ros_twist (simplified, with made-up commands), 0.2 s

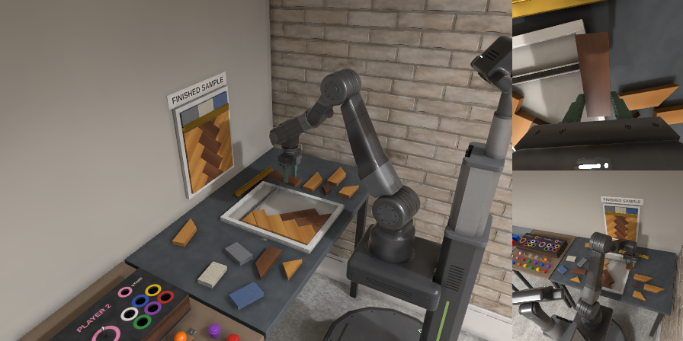R 546 -169 81, 0 -1 -100, -13 -99 1, 49. Base. Camera -152 1126 946, 49 -72 -49, -84 -54 -5

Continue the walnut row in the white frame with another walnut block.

twist: {linear: {x: -0.144, y: 0.243, z: -0.005}, angular: {x: 0.03, y: 0.01, z: 1.64}}
gripper: {position: 0.044}
cmd_vel: {linear: {x: 0.000, y: 0.000}, angular: {z: 0.00}}
